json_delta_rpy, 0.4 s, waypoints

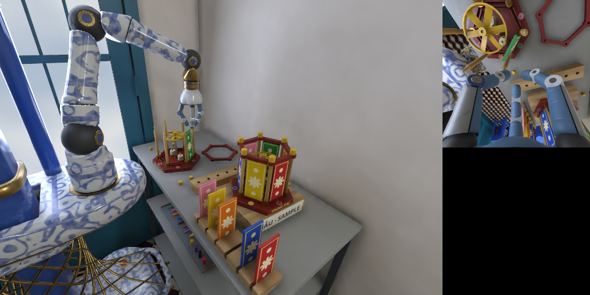R 450 17 219, -3 4 -100, 61 -79 -5, 22, tips 0 -20 146, 16 9 146, -17 10 146. Base. Camera 55 -745 542, 52 72 -46, 81 -58 2

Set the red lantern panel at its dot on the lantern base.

{"arm": {"position": {"x": -41.0, "y": -141.2, "z": 20.5}, "rotation": {"roll": -0.6, "pitch": 0.2, "yaw": -9.8}, "grip": 0.17, "thumb": {"thumb_x": 0.0, "thumb_y": -1.1, "thumb_z": 0.9}, "index": {"index_x": 1.5, "index_y": 0.6, "index_z": 0.9}, "middle": {"middle_x": -1.0, "middle_y": 0.5, "middle_z": 0.9}}, "base": {"forward": 0.0, "left": 0.1, "turn_left": 0.0}}
